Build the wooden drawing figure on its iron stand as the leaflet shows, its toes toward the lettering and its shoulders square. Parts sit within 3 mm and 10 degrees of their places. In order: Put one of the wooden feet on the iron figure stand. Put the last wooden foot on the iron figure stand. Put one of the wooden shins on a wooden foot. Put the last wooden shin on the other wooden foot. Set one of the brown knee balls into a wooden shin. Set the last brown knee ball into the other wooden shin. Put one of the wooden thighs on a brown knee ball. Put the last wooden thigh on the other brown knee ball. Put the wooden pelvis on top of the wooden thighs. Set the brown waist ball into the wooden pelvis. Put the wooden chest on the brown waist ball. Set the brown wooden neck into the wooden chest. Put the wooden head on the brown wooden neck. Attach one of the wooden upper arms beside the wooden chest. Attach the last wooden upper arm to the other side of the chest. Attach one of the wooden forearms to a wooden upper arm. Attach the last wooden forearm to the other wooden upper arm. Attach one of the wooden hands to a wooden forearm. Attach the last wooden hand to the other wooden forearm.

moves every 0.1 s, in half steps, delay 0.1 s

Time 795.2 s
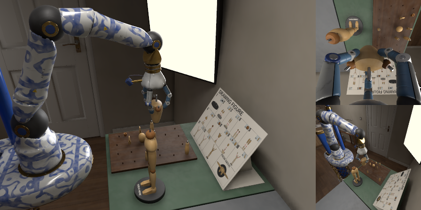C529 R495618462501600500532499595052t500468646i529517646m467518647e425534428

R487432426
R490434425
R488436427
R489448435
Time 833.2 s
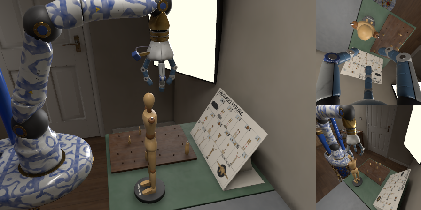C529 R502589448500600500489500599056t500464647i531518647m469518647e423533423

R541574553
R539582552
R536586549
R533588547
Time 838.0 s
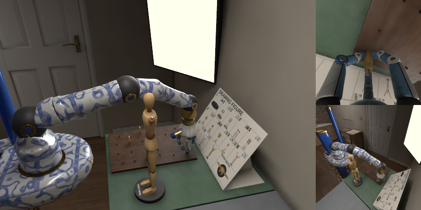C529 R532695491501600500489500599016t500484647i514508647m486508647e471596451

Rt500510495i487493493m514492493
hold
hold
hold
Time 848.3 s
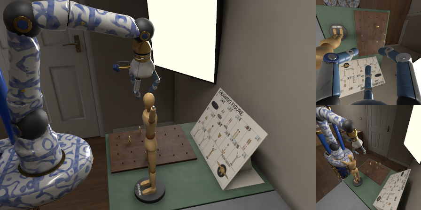C529 R483606469494596528530475592055t500464646i531518647m469518647e413530422

R506566579491502498500
R506566579491500495500
R508566580491500495500
R509566579491500498500
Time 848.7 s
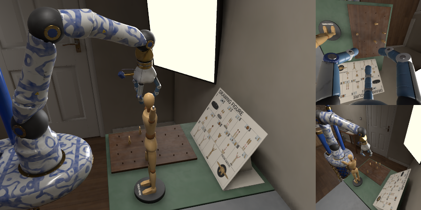C529 R485621487495598521530482594055t500464646i531518647m469518647e427535424

R509566579491500498500
R506566579490500496500
R506568579491502495500
R509568579491502495500
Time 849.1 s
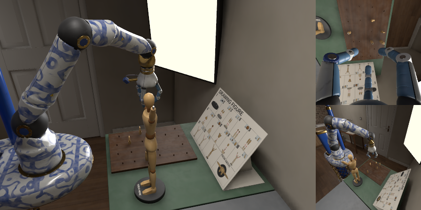C529 R486635504496599513530489595055t500464646i531518647m469518647e441544436

R508570578493500496500
R508572578493500496500
R507574572491500495500
R509580568490500496500
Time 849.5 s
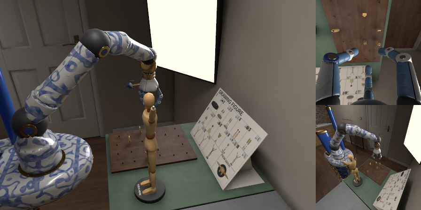C529 R487651522498600507530494595055t500464646i531518647m469518647e450557453

R507582558493500496500
R506582546
R504572531500500497500
R503558514
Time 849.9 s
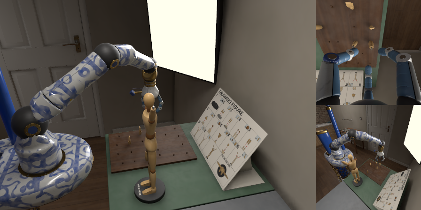C529 R488669535499600501530500595055t500464646i531518647m469518647e453573468

R503540503
hold
hold
R501500499
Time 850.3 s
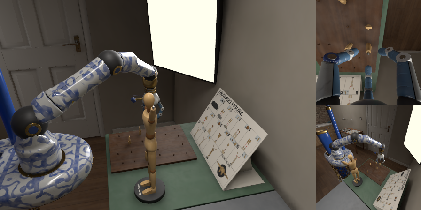C529 R488678537500600501530499595055t500464646i531518647m469518647e454578472

hold
R500500500
hold
hold
R500514500t500503500i498499500m503498500
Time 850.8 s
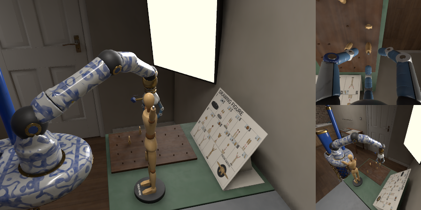C529 R488678537500600501530499595055t500464646i531518647m469518647e454578472

R500530500t500508500i493496500m508496500
R500540500t500512500i490494500m511494500
R500544500t500512500i490494500m511494500
R500544500t500512500i489494500m511493500
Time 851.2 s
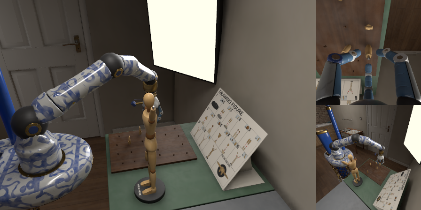C529 R488685537500600501530499595038t500473647i524514647m477514647e455582473

R500542500t500501500i497498499m503498499
R500538500t500505498i492495497m508495496
R500530500t500504500i497498500m503498500
R500516500t500503499i497498499m504498499
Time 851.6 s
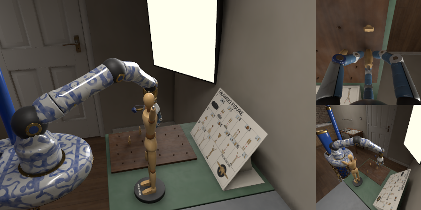C529 R488694537500600501530499595021t500480646i516509645m485508645e456588475

R500504500t500505498i494496497m507496497
Rt500509495i487493493m513493492
Rm513493492
Rt500509496
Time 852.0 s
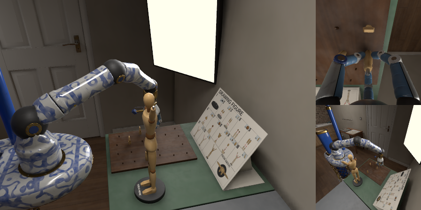C529 R488695537500600501530499595015t500483645i514508645m488507645e456589475

Rm512494494
hold
hold
R500480497
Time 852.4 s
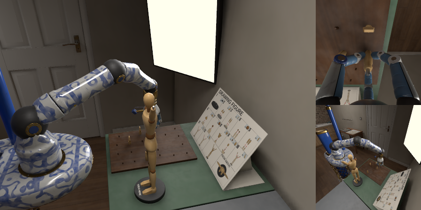C529 R488695537500600501530499595015t500484645i514508645m488507645e456589475

R498460493
R498444476497502500500e500456476
R500430459494502500500
R499422445490502499500
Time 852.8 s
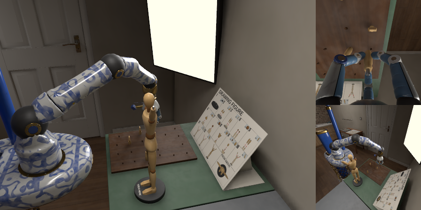C529 R488685533501600500531500595015t500484645i514508645m488507645e456582472

R499418436487502499500
R499416434487502499500
R499416434486502498500
R499416434486504498500
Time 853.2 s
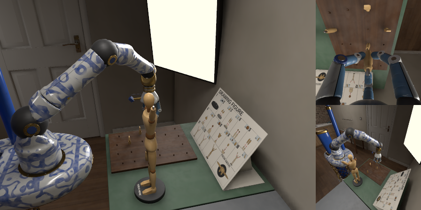C529 R488667519503600492532507595015t500484645i514508645m488507645e452567464

R499418434484504499500
R499418434483502498500
R499418434483502498500
R497416432486504498500
